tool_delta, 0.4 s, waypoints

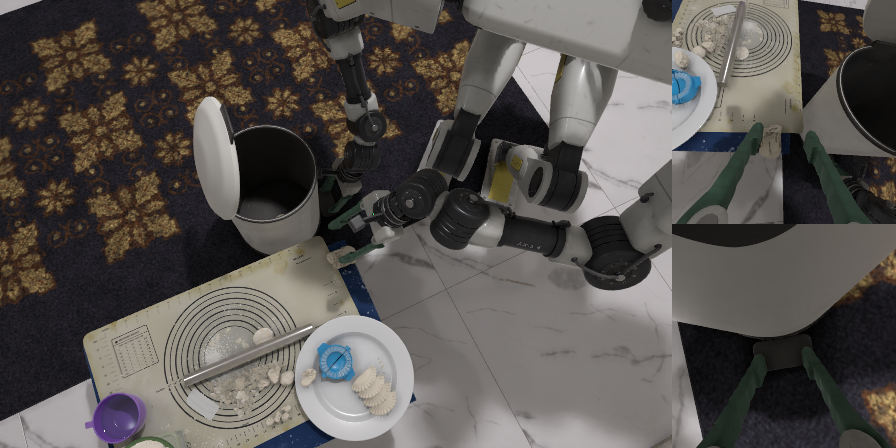R 0 1293 489, -32 94 -11, -33 0 95, 56. L 26 976 268, -56 82 -14, -29 -3 96, 64. Camera 1330, 1 95 30, 100 -1 0

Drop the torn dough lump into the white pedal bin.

R498500507500501500501 L484484511509485492500
